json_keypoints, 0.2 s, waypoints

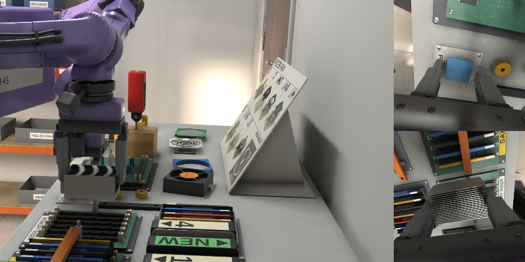R 495 -347 136, 0 0 -100, -97 -26 0, 79. L 364 -147 27, 0 0 -100, 97 26 0, 53. Base. Camera 869 -1080 415, -26 94 -24, 96 28 4
{"right": {"points": [495.9, -347.2, 255.9, 543.5, -334.5, 135.8, 447.4, -360.2, 136.1]}, "left": {"points": [364.4, -147.1, 147.0, 399.5, -137.2, 26.9, 328.7, -156.4, 27.0]}, "base": [0.0, 0.0, 0.000]}

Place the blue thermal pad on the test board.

{"right": {"points": [495.1, -346.9, 256.8, 538.5, -335.4, 136.8, 452.0, -359.1, 136.8]}, "left": {"points": [362.9, -147.4, 151.7, 391.3, -140.2, 31.9, 336.0, -155.2, 31.6]}, "base": [0.0, 0.0, -0.001]}
